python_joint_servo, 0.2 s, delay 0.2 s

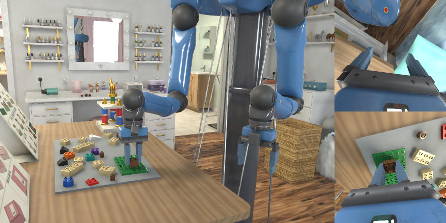R joints -10 3 104 0 -107 128, 444 -154 47, -1 0 -100, 88 -48 0, 30. L joints 1 -29 136 0 -107 -1, 250 219 78, 0 0 -100, 0 100 0, 94. Torso joints 713. Base. Camera 1091 535 424, -75 -62 -20, -64 77 3
right.servo_j([-0.169, 0.051, 1.807, -0.004, -1.865, 2.242])
right.gripper.move(0.030)
left.servo_j([0.021, -0.508, 2.382, 0.000, -1.874, -0.021])
left.gripper.move(0.094)
torso.move(0.713)
base.move(0.000, 0.000, 0.000)

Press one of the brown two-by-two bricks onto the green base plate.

right.servo_j([-0.174, 0.051, 1.781, -0.004, -1.839, 2.256])
right.gripper.move(0.000)
